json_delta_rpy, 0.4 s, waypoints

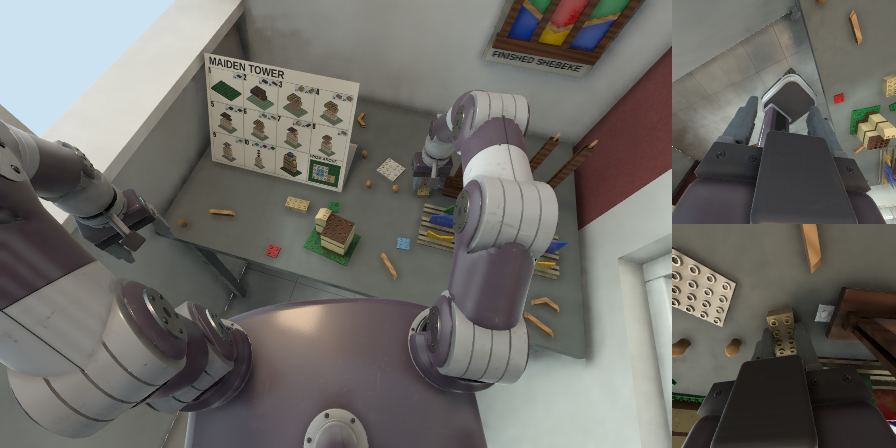R 525 -289 21, 0 0 -100, -8 -100 0, 30. L 283 344 228, 0 0 -100, 57 -82 0, 71. Base. Camera 7 -4 784, 47 -3 -88, -6 -100 0

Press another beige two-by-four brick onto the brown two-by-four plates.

{"right": {"position": {"x": -1.9, "y": 4.0, "z": 33.7}, "rotation": {"roll": 0.0, "pitch": 0.0, "yaw": 1.0}, "grip": 0.00}}
